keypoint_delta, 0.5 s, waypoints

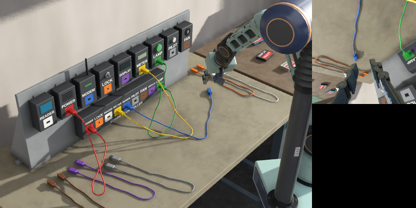R 210 1043 1628, -13 82 55, -98 -1 -22, 32. Base. Camera 1209, 0 58 81, 100 0 0

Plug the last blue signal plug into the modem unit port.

R506609623524498498522498515
